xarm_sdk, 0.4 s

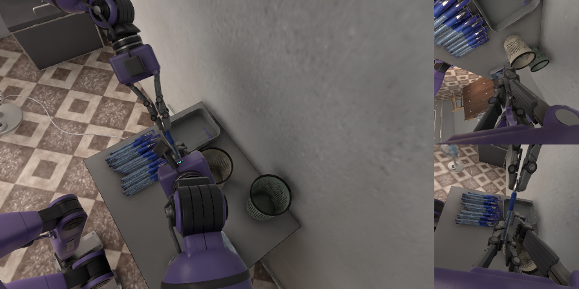R 482 -65 785, 22 64 -73, 98 -17 14, 9. L 492 25 827, -3 -75 -66, 96 -21 20, 4. Camera 372 -296 1347, 33 34 -88, 82 -57 8
right.set_servo_cartesian([482.4, -64.7, 785.4, 169.1, -41.6, 87.6])
right.set_gripper_position(61)
left.set_servo_cartesian([492.4, 24.6, 827.3, 163.2, 46.1, 65.2])
left.set_gripper_position(25)

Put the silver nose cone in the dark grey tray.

right.set_servo_cartesian([482.4, -65.2, 785.4, 169.1, -41.6, 87.5])
right.set_gripper_position(0)
left.set_servo_cartesian([482.3, 27.7, 831.1, 209.4, 40.3, 129.1])
left.set_gripper_position(26)
